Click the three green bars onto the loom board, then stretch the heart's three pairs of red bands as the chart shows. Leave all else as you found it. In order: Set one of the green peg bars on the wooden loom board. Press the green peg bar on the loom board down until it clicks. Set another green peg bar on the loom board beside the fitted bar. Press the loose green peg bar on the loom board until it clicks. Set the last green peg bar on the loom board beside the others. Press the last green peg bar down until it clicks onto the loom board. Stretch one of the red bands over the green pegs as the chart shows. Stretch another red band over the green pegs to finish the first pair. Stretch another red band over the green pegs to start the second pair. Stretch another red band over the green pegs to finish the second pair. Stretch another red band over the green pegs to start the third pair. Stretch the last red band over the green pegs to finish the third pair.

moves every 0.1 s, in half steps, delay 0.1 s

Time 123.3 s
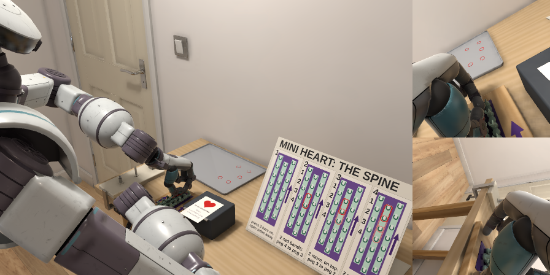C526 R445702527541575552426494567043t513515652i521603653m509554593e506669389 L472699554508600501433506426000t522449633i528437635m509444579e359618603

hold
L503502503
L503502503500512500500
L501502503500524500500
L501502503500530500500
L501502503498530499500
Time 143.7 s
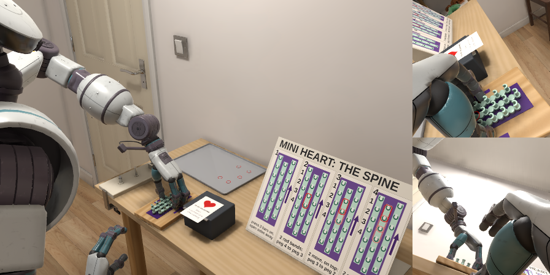C526 R427707500544500590500400500084t521506653i530610655m506611655e409696344 L461700546499600500425500566044t522474653i530410655m506410655e352592606

Lt500498499i500504499m500502499
L499502502t500492498i500506498m500503498
Lt501487498i500509498m500505498
Li500509498
Lt500488498i499510498m500506499
hold
hold
hold
hold
hold
hold
hold
hold
hold
hold
hold
hold
Lt499489498
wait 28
L499498502t499491498i500508499m500505499
L499494502t499489498i500509499
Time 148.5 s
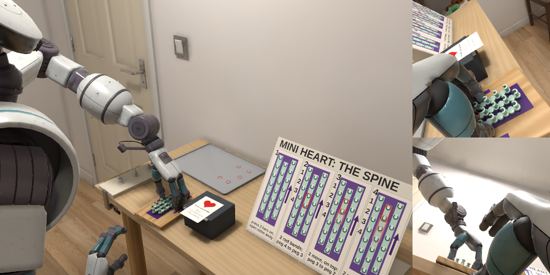C526 R427707500544500590500400500084t521506653i530610655m506611655e409696344 L461700546499600500425500566040t522472653i530412654m506411655e352592606

L499492502
L499492502t499487497i500510498m501507498
hold
hold
Lt500487498
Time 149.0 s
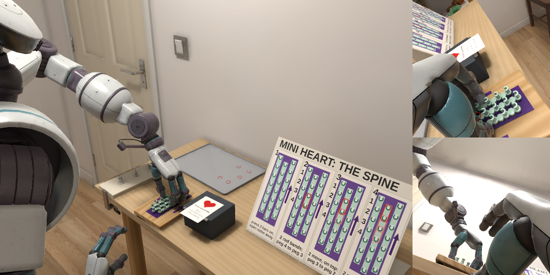C526 R427707500544500590500400500084t521506653i530610655m506611655e409696344 L461698546500600500425500566035t521471653i530417654m506414654e351591606

hold
L500500500500502500500t500490498i500504499m500504499
L500496500499502497500t500488497i500505499m500505499
L500492500497500497500t500487497i500506499
L500488500497500497500t500487497i500507499m500506499
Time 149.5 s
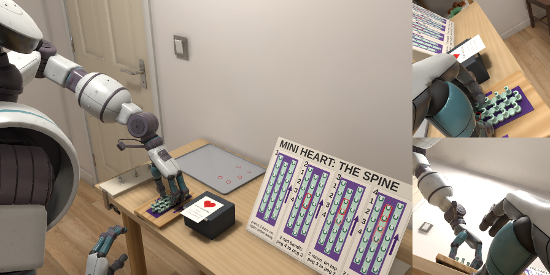C526 R427707500544500590500400500084t521506653i530610655m506611655e409696344 L461698546501600499425502566034t521470653i529417654m506414654e350592606

L500486500498500495500
Li500507498
hold
L500498500
hold
